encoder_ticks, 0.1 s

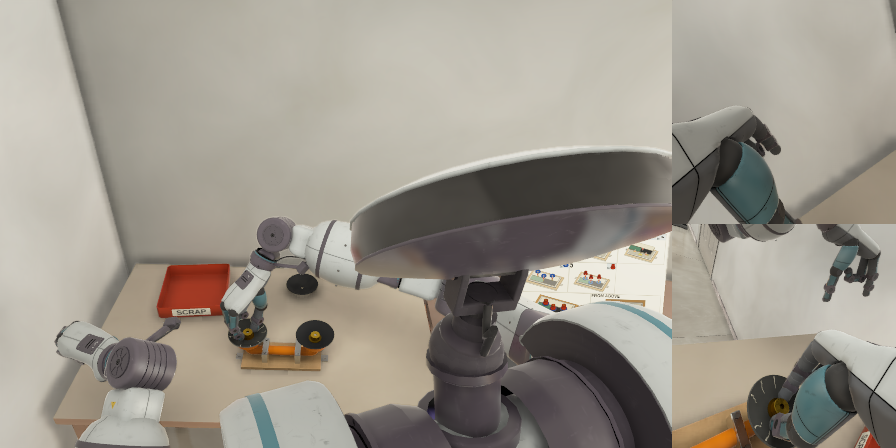R joints 81 15 -67 77 90 -76 -58, 690 132 96, -1 0 -100, -35 94 0, 8, tips 21 37 153, 24 77 155, 8 55 82. L joints 21 33 2 131 -16 -86 65, 622 455 191, 46 20 -86, -50 -74 -44, 72, tips 21 5 153, 22 -121 154, 8 -54 93. Torso joints 491. Base. Camera -144 243 980, 77 -30 -57, -34 -94 4
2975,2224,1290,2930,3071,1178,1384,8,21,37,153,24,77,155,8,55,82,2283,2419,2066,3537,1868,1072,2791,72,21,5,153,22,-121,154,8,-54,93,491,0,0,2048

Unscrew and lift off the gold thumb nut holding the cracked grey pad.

2968,2236,1293,2954,3050,1202,1438,9,21,37,153,24,78,155,8,55,84,2283,2419,2066,3537,1868,1071,2791,72,21,5,153,22,-121,154,8,-54,93,491,0,0,2048
